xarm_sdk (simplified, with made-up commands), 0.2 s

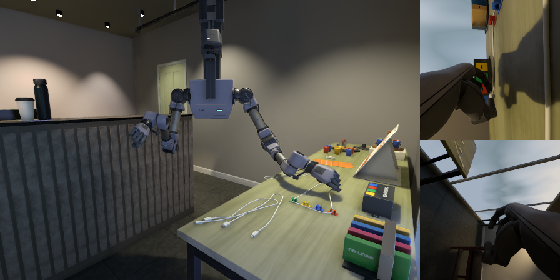R 509 -346 1029, 46 -50 -73, 84 51 18, 16, tips 16 25 108, 23 68 109, 5 44 74, -11 40 66, -27 38 59. L 498 634 848, -9 77 -63, -97 -22 -14, 4, tips 16 -33 109, 22 -58 110, 5 -45 63, -12 -43 55, -28 -41 50. Base. Camera 1497 139 1239, -98 -10 -16, -10 99 0
right.set_servo_cartesian([508.8, -345.8, 1029.3, 166.2, 41.0, 112.2])
right.set_gripper_position(140)
right.move_thumb(15.5, 24.9, 108.3)
right.move_index(22.8, 67.9, 109.5)
right.move_middle(5.0, 43.6, 74.4)
right.move_ring(-11.3, 39.7, 66.0)
right.move_little(-27.1, 38.0, 59.4)
left.set_servo_cartesian([497.6, 634.0, 847.6, -167.7, 50.1, -67.7])
left.set_gripper_position(32)
left.move_thumb(15.8, -32.9, 108.6)
left.move_index(21.9, -58.2, 109.5)
left.move_middle(5.0, -45.0, 62.8)
left.move_ring(-11.8, -43.1, 55.2)
left.move_little(-27.9, -40.6, 50.5)
base.move(0.0, 0.0, 0.0)

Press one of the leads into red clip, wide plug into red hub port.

right.set_servo_cartesian([509.5, -346.3, 1029.7, 166.2, 41.0, 112.2])
right.set_gripper_position(137)
right.move_thumb(15.4, 24.8, 108.3)
right.move_index(22.7, 68.0, 109.5)
right.move_middle(5.0, 42.8, 74.6)
right.move_ring(-11.4, 39.6, 66.0)
right.move_little(-26.9, 38.0, 59.5)
left.set_servo_cartesian([498.1, 633.6, 847.6, -167.6, 50.1, -67.8])
left.set_gripper_position(0)
left.move_thumb(17.8, -45.9, 102.6)
left.move_index(20.9, -44.2, 100.5)
left.move_middle(5.0, -45.0, 62.9)
left.move_ring(-11.6, -42.4, 55.8)
left.move_little(-27.5, -40.0, 51.2)
base.move(-10.7, 9.1, -0.8)
